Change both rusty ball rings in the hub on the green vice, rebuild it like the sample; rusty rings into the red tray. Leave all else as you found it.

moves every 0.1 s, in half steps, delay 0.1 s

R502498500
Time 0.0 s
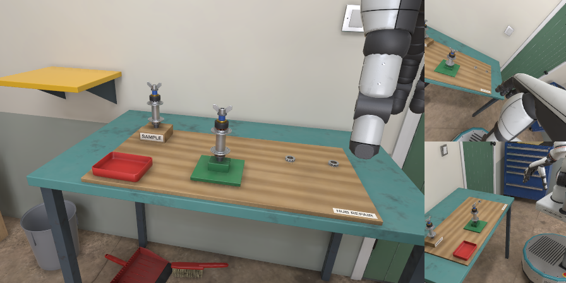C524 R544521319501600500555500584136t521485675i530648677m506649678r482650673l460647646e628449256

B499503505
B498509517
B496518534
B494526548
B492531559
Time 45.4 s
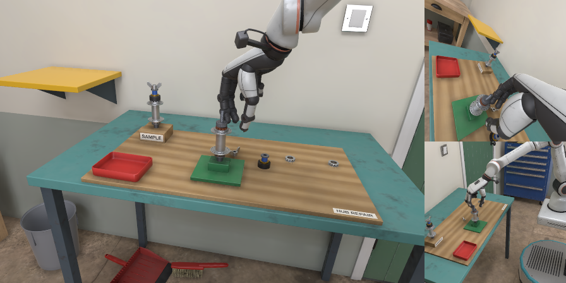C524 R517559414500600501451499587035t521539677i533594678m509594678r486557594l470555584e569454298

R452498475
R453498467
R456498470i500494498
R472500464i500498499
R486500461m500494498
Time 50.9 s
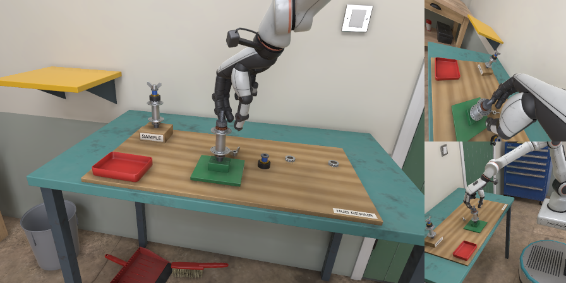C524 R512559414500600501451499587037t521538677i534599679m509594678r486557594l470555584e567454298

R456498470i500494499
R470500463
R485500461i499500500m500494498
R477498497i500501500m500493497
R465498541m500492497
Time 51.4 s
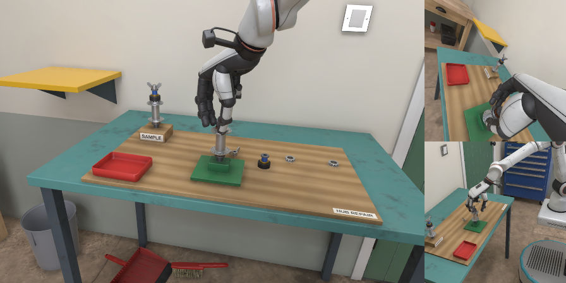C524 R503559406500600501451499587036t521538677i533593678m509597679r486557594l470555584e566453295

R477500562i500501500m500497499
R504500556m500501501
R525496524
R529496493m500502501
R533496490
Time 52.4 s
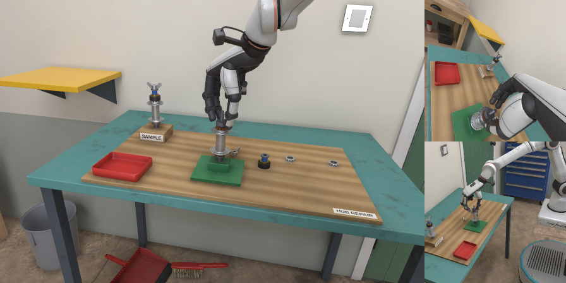C524 R509559419500600500451500587038t520535677i533594678m509594678r486557594l470555584e565456304

R522498514t500505499
R545498487t501504499
R550496454t502501500
R534496436t502499500
R501498463
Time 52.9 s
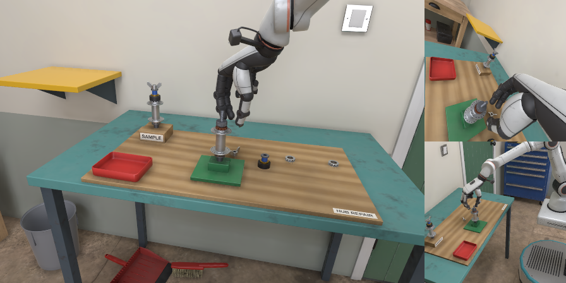C524 R517559417499600501451499587033t520540676i533594678m509594678r486557594l470555584e569453298

R470500498
R455500498
R451498477i501500500
R453498468
R457498468i501496499
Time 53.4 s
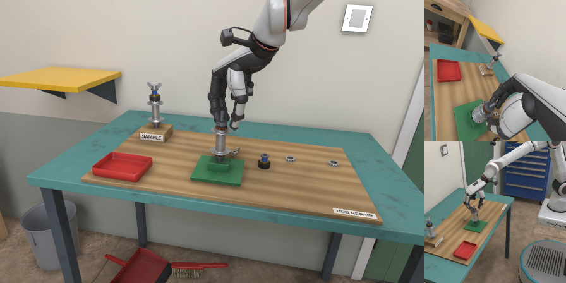C524 R509559413500600500451500587036t521539676i534597678m509595678r486557594l470555584e567454298

R469500460
R483500458m500495498
R478498495i499500500m500494498
R465498541m499494498
R477500562m500499500
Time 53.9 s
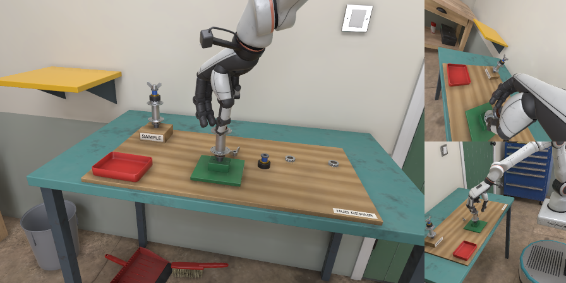C524 R501559408500600501451499587034t521539676i534594678m509594677r486557594l470555584e564454299

R505498554m500501500
R523494521m500502501
R529496493
R535496489
R538498499t497498501
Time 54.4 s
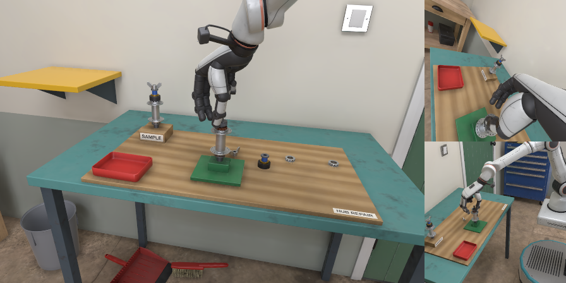C524 R503559416500600500451500587034t524540676i533594678m509595678r486557594l470555584e564455302

R533498514t496499501
R526498525t496501500
R515498531t497504499
R509496530
R523498512t500505499
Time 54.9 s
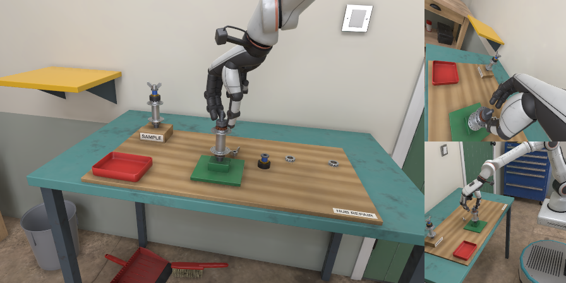C524 R509559421500600500451500587037t519536677i533594678m509595678r486557594l470555584e565457306

R542498494t501504500
R535496489t502501500
R511496494t502499500
R502500496
hold
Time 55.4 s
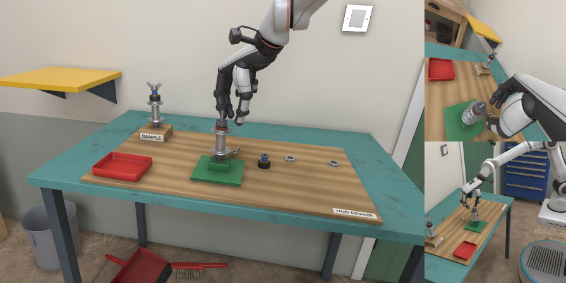C524 R515559421500600500451500587034t521539677i533594678m509595678r486557594l470555584e567456304

hold
hold
R513498464
R523498438
R503496458
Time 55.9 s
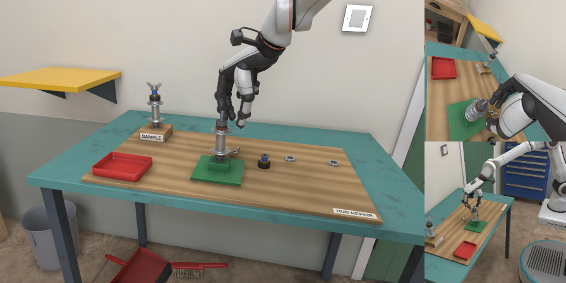C524 R517559417500600500451500587035t521539677i533594678m509595678r486557594l470555584e568455302

R473498497
R455500498
R451498477i502500501
R451498468
R454500469
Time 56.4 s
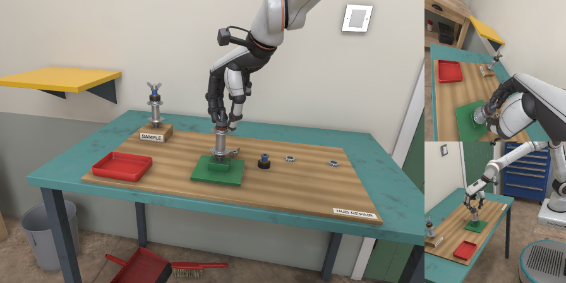C524 R507559412500600501451499587037t521538677i534595679m509597679r486557594l470555584e567454298

R471500461i500499499m500497499
R486498457i499500499m500495498
R480496496m500494498
R466498542m500494498
R477502562m500498500
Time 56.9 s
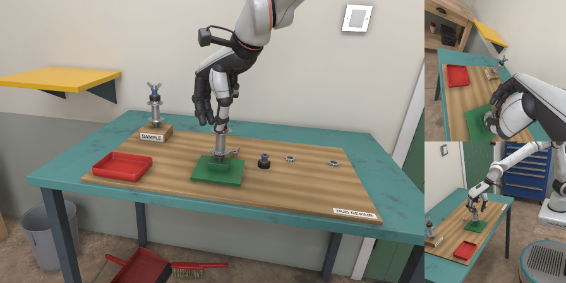C524 R500559410500600501451500587034t521538677i533594678m509593677r486557594l470555584e564454298

R502500555m500501500
R523496523m500502501
R531496494
R535496489
R538498499t496499500
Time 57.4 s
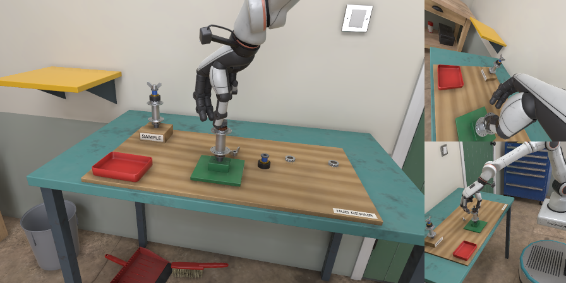C524 R503559416500600500451500587034t525539677i533594678m509594678r486557594l470555584e564456303

R534498513t495499500
R526496525
R514496532t496503500
R508498532t497505499
R523498512t500506499
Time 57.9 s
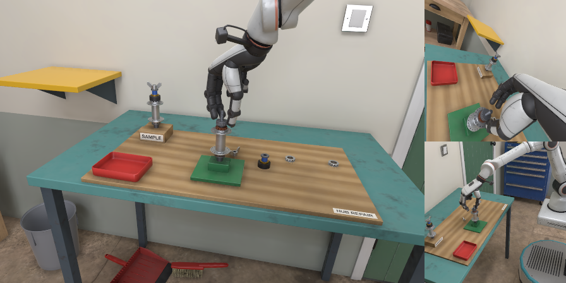C524 R509559422500600500451500587036t518537677i533594678m509594678r486557594l470555584e565457306

R545498487t501504499
R550496454t502500500
R534496436t502499500
R501498463
R470500498
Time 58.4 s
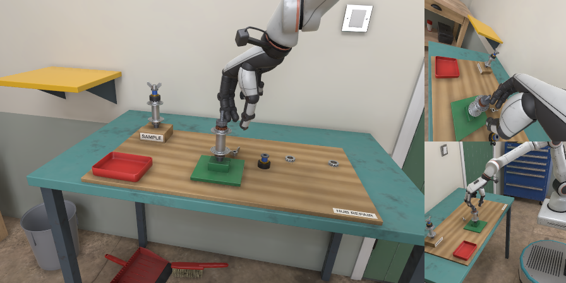C524 R518558414499600501451499587035t521539676i533595678m509594678r486557594l470555584e569453298

R455502498
R451500477
R454498469i501497500
R457498468i500496500
R471500461
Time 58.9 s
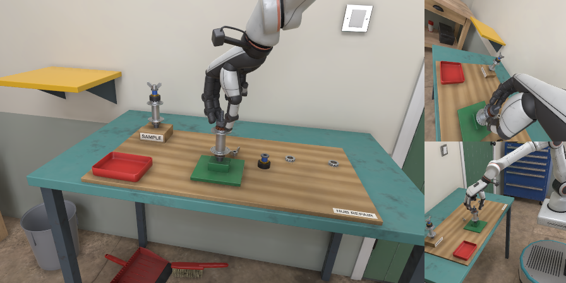C524 R505559410500600501451499587037t521539676i534594678m509599679r486557594l470555584e566453297

R485500459m500495498
R477498497m500495498
R465498541i500501499m500495498
R477500562i500501500m500499500
R505498553m500501501
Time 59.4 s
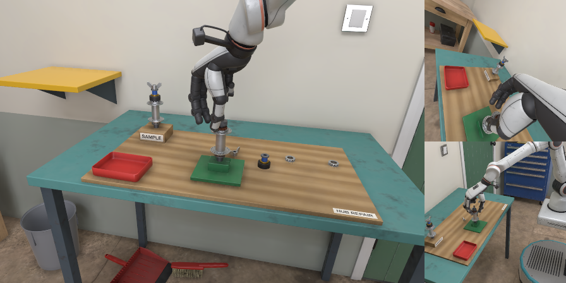C524 R498559414501600500451500587034t521539676i534594678m509593677r486557594l470555584e563456301

R525496524
R529496493
R533496488
R537498496
R528498497
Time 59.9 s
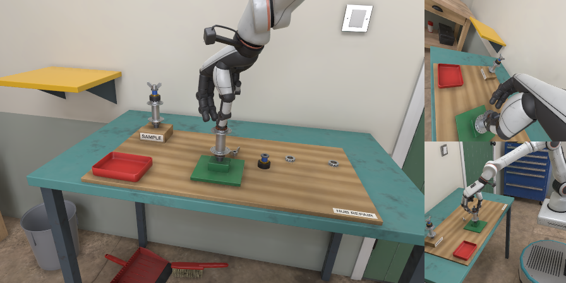C524 R506559416500600500451500587036t522537677i534595678m509594678r486557594l470555584e565455301

R515498491t498502500
R505498489t500501500
hold
hold
hold
Rt500505500i500494500m500495500
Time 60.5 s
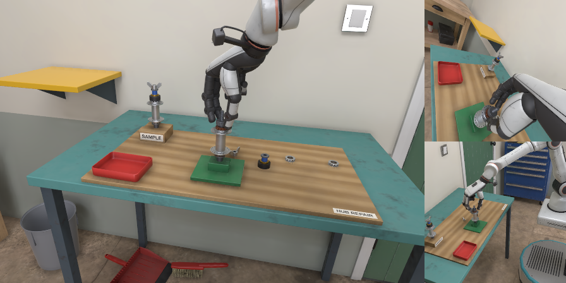C524 R507559415500600500451500587034t521539676i534595678m509594678r486557594l470555584e566454300

hold
R503500499i500494500m500495500
Rt500504500i500494500m500495500
Rt500504500i500494500m500495500
Rt500499500i500494500m500499500
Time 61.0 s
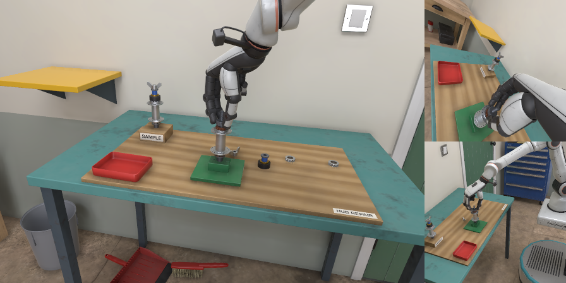C524 R508559415500600500451500587021t521544677i534586679m509587679r486557594l470555584e566455300

Rt500503499i499498499m500498499r500500499
Rt501509497i499497498m500496498r500501497l500501498
Rt501511497i499497498r500500496l501500496
Rt501509498r500500496l501501496
R501496498i499495499r500500496l501501496
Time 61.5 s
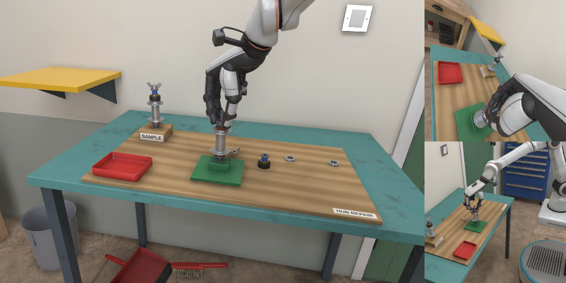C524 R508559415500600500451500587020t521545676i534585678m509586678r486557590l470556581e566455300

R501494498m499495498r500500496l501501496
R501492498t501509498r500501496
R502492496r500501496l500501497
R502494496i499495498r500501496l500501497
Rr500501496l500501497
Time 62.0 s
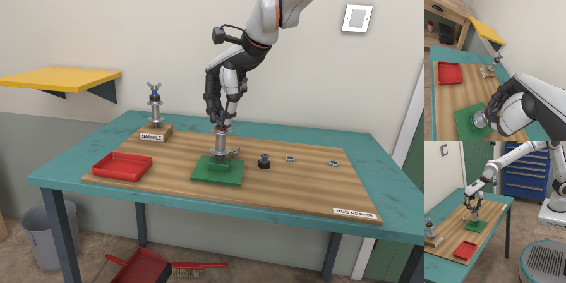C524 R508558415500600500451500587019t521545676i534585678m508586678r486558585l470558576e566454300

Rt501510497r500501497l500501497
Rr499502498
R501494498r499502498l500501499
R501480498i499494498
R501462498r500502499
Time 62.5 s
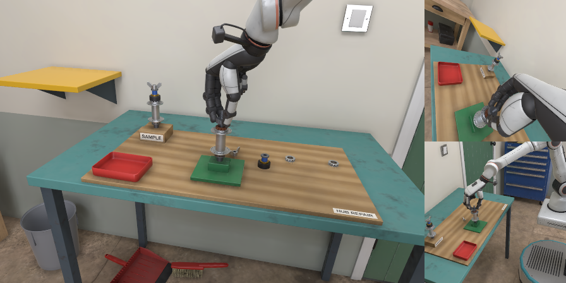C524 R507557415500600500451500587019t521545676i534585678m508586678r486560580l469559572e566454299

R503450497t501511497m500495498
R503446497
R509446495500498500500
R517450490500496500500
R540478483498492499500
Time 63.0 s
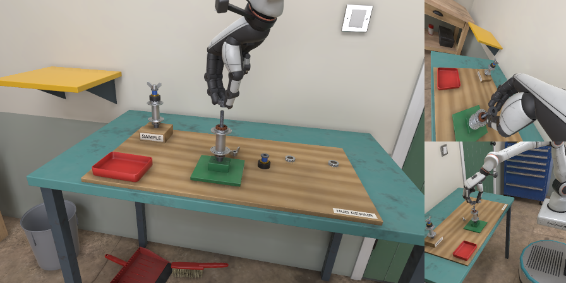C524 R509544414500600501450499587019t521545676i534585678m508586678r486561580l469559572e568453296

R561510474498488499500
R575540467500486500500
R579556465500486500500
R575570467498486499500
R569578471498486499500
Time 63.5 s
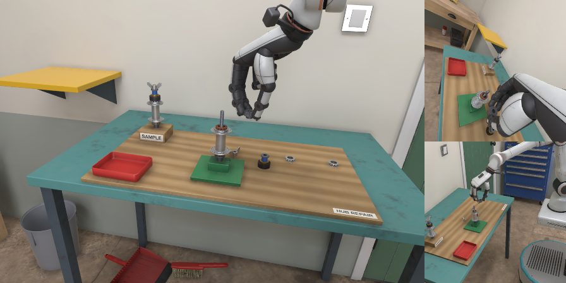C524 R528554406500600500439500579019t521545676i534585678m508586678r486561580l469559572e574450289

R553586478500490500500
R540596483500492500500
R527602488
R519602491499498497500
R511588496501498498500
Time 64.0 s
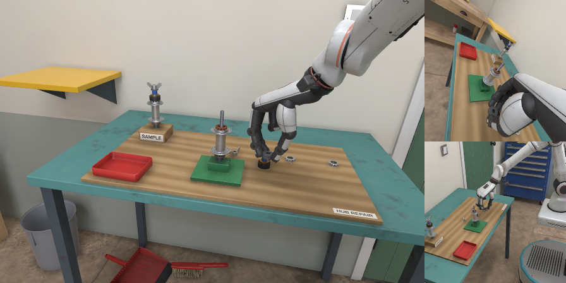C524 R537578402500600500434500575019t521545676i534585678m508586678r486561580l469559572e575452296

R505568498
R503546497
R502524496
R501508498
hold
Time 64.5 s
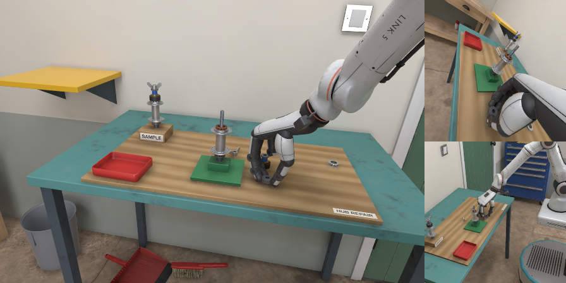C524 R538592402500600500434500575018t521545676i534585678m508586678r486561580l469559572e574456306

hold
Rt500509498i499495499m500496499
R501498498t500503500i500498500m500499500
Rt500499500i500501500m500501500
R501498498t500499500m500501500
Rt500498500i500502500m500502500
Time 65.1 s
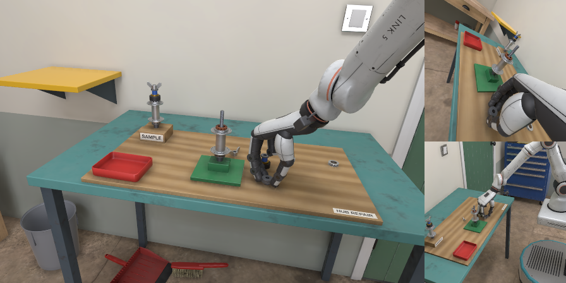C524 R538592402500600500434500575021t521544676i534585678m508587678r486561580l469559572e574456306

R501496498t500498500i500503500m500503500
R501488498t501494500i500508500m500507500r500499502l500499502
R501474498t501491500i500512500m500511500r500500505l500500504
R503454499t500493500r500499506l501497507
R503436499r500499504l501499504
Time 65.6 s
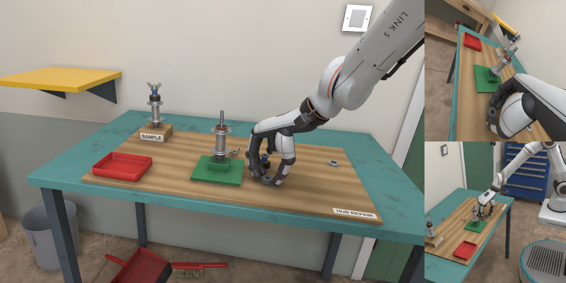C524 R538589401500600500434500575039t521536677i534596678m508597678r486561583l469559575e575455303

R502430496t500499500r500496506l501498506
R502430496r500498507l501498505
R501440498r500498505
R503454499r500500503l500500502
R501476498l500500501
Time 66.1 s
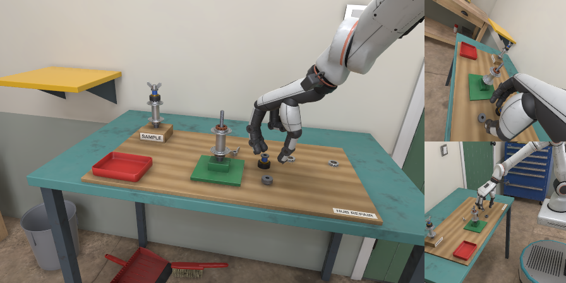C524 R538573402500600501434500575044t521534676i534599678m508599678r486557592l470555583e576452294

R501492498
hold
hold
hold
Rt500495502i499507502m500494497
Rt500480503i496524503m499476481
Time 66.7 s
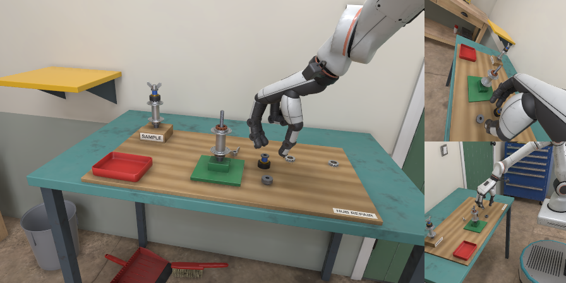C524 R538570402500600500434500575044t521534676i534599678m508599678r486557593l469555584e576451293

Rt500464501i493535501m499467457
Rt500461497i493538496m500474445
Rt501471496i492525495m501489454
Rm501497479
Rt500495499i496503499m501498491
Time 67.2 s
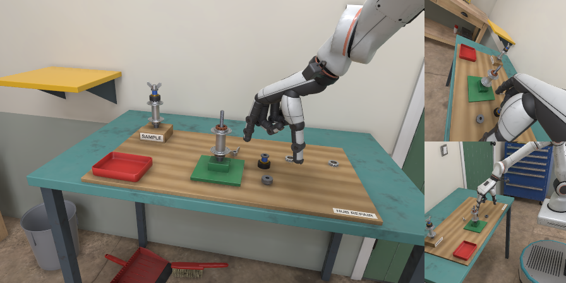C524 R538570402500600500434500575097t521487676i524648677m508562613r486557593l469555584e576451293

Rm501500495
R501496498t500508502i500497501
R501480498t500512501i500493501
R497458501t500511501i500489501
R487432505498502504500t500511500i500490500
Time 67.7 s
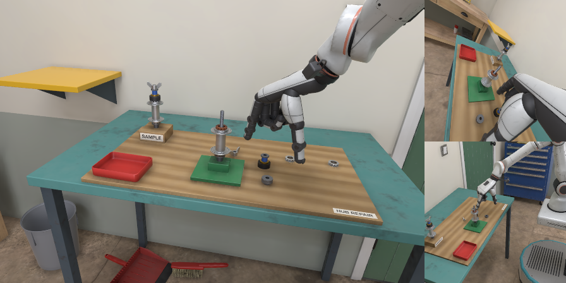C524 R538567402500600500434500575085t522495677i522639679m509562606r486557593l469555584e576451291

R471416511495506507500t500511500i500493499
R451420522492510509500t500511500i500492499
R432432531487514514500t500511500i500489500
R420452537486516518500t500510500i500489500
R415464539488518519500t500510500i500488500
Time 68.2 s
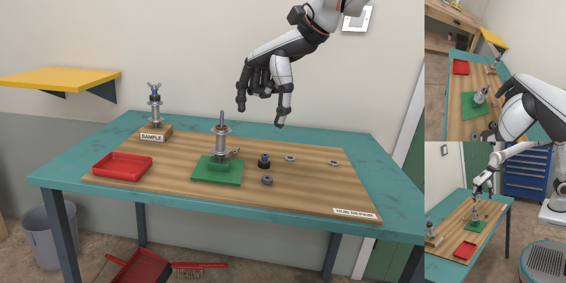C524 R525548407491599493441501580060t522511677i522623678m509562606r486557593l469555584e574451294

R421486535490516518500t500508498i500489495
R438508527493512516500t500508493i500488488
R462528516497508512500t500509485i501488480
R486532507t501507485i502490484
R498522499t500503492i501497492
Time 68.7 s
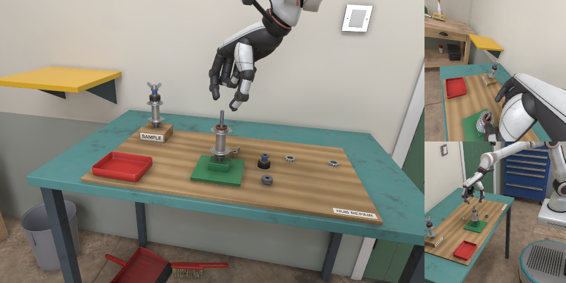C524 R508549415479597486450501587033t522527666i523602661m509562606r486557593l469555584e570455303

Rt501506492i500497498
Ri500498500
hold
hold
Rt500502500
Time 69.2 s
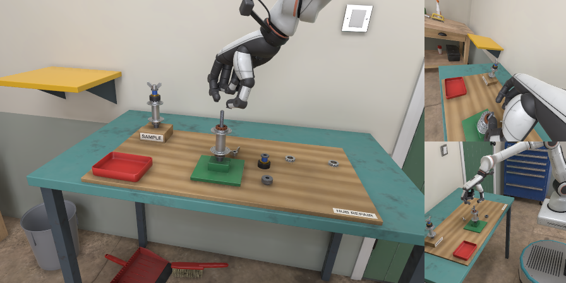C524 R507551415478597487450500587024t523535655i524598657m509562606r486557593l469555584e570455303

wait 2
R502512496t501501500
R502530496
R502550495
R504556495
R503552497
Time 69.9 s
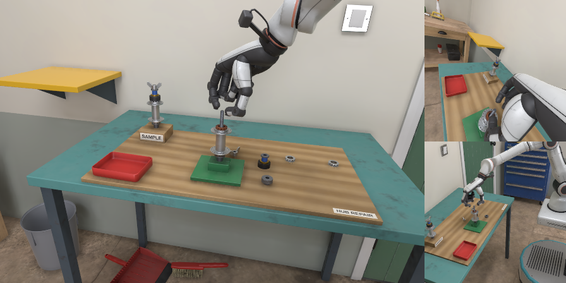C524 R508559415478597487450500587022t524536655i524598657m509562606r486557593l469555584e569457306

R502540496
R501526498
R502518496
hold
hold
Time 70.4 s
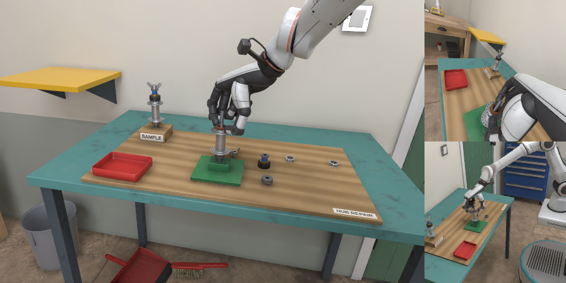C524 R508567415478597487450500587022t524537655i524597656m509562606r486557593l469555584e568458308

Rt499499500
hold
Rt500502500i501497500
R502496496t500504500i500495500
R501490498
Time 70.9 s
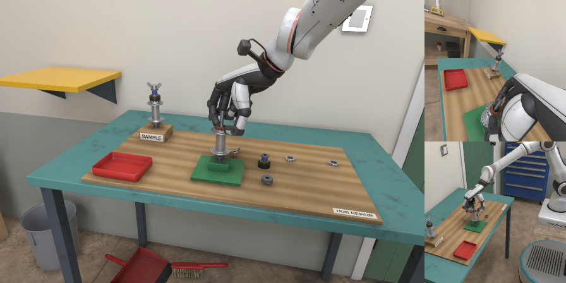C524 R508568415478597487450500587020t524537654i524596656m509562606r486557593l469555584e568458308

R500486500499502502500t500503500i500495500
R499486502i500495500
Rt500497500i500499500
Rt500502499i501496498m500500498r500500499l501500499
R501498498t500501500i500498500m499500500r500500501l501500500
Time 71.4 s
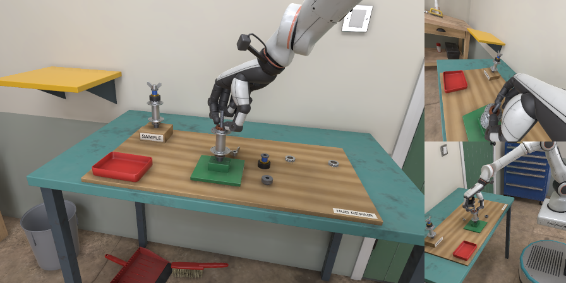C524 R507566415477597487451500587016t524539654i525590656m509562606r486557593l469555584e568458308

Rt500505501i500496501r500500501
Rt500505501i500496501m500500501
Ri501495500
Rt500501499i500497498
Rt501506497i501493496m500500496r500501497l500501497
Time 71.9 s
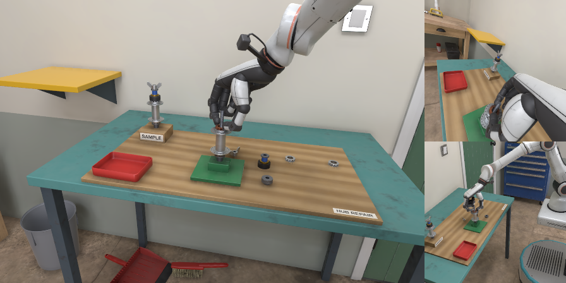C524 R507565415477597487451500587010t524543656i525587658m509562605r486557594l470555584e568458308

Rt501511495i502489494r500500496l501500496
Rt501513494i502489494m500500495r500500496l501501496
R503494499t501514494i502487494m500500495r500500496l501501496
R503480499r500500496
R502464496m500500496r500500496l500501497
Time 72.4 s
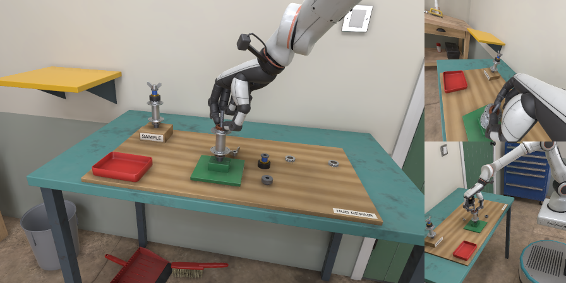C524 R507564415477597487451500587010t524543655i525586657m509562598r486557587l470557578e568457307

R502450496m500500496r499501496l500501497
R501442498
R496438498501498498500m500500496r500501496l500501497
R490446498501496498500
R466464498502492496500m500501497r500501497l500501497
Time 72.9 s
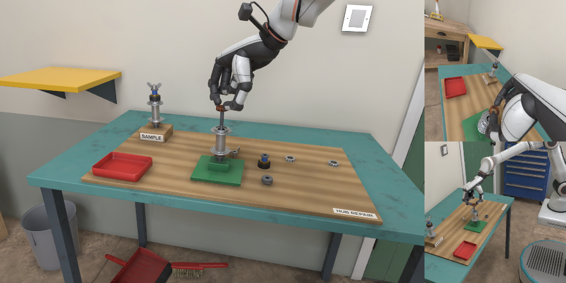C524 R506550415478597488450500587010t524543655i525586657m509562592r486558582l469558574e569455303

R440486498503486493500
R418510499507482490500m500502498r499502499
R408526501509480489500
R406538500509480489500
R407544499511480490500r500502499
